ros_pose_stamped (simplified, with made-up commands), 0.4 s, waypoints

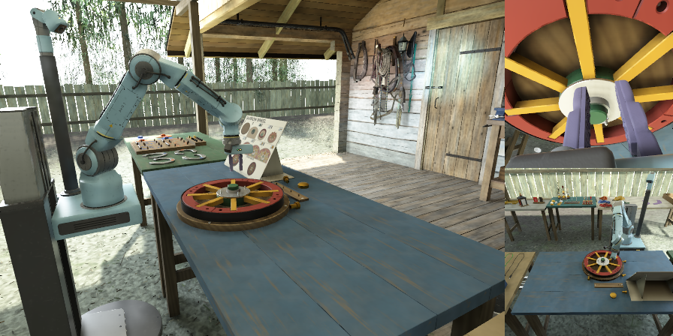R 517 -224 120, -3 -9 -100, 95 -30 0, 24. Base. Camera 94 -1268 413, 42 87 -25, 90 -44 -3
pose: {position: {x: 0.5171, y: -0.2243, z: 0.1201}, orientation: {x: 0.806, y: 0.590, z: -0.037, w: 0.027}}
gripper: {position: 0.0237}
base: {forward: 0.0000, left: 0.0000, turn_left: 0.000}

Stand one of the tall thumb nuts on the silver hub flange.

pose: {position: {x: 0.5834, y: -0.1488, z: 0.0998}, orientation: {x: 0.613, y: 0.784, z: -0.058, w: 0.071}}
base: {forward: 0.0000, left: 0.0005, turn_left: 0.000}
